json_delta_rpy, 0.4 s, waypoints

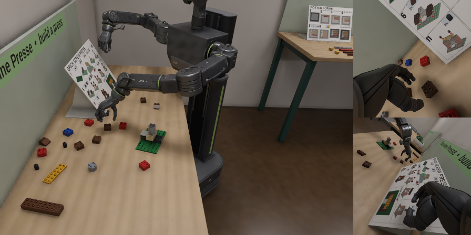R 310 -441 202, 0 -1 -100, 82 58 -1, 7, tips 15 26 91, 15 54 92, 5 37 63, -9 34 55, -18 33 50. L 570 -31 65, 10 16 -98, -85 52 0, 44, tips 12 -11 104, 20 -68 106, 5 -68 105, -8 -34 56, -18 -33 50. Base. Camera 1035 836 737, -60 -57 -56, -72 69 8

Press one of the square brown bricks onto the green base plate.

{"right": {"thumb": {"thumb_x": -0.4, "thumb_y": -0.5, "thumb_z": 0.2}, "index": {"index_x": -0.4, "index_y": -0.6, "index_z": -0.4}, "middle": {"middle_x": -0.1, "middle_y": 0.2, "middle_z": 0.4}, "ring": {"ring_x": -0.1, "ring_y": 0.0, "ring_z": 0.0}, "little": {"little_x": -0.1, "little_y": 0.0, "little_z": 0.3}}, "left": {"position": {"x": -1.0, "y": -6.6, "z": -15.5}, "rotation": {"roll": 0.3, "pitch": -0.1, "yaw": -0.2}, "thumb": {"thumb_x": 0.0, "thumb_y": 0.2, "thumb_z": 0.0}, "index": {"index_x": 0.0, "index_y": -0.4, "index_z": 0.0}, "middle": {"middle_x": 0.0, "middle_y": -0.1, "middle_z": 0.0}, "ring": {"ring_x": 0.0, "ring_y": 0.0, "ring_z": 0.2}, "little": {"little_x": 0.5, "little_y": -0.1, "little_z": -0.7}}}
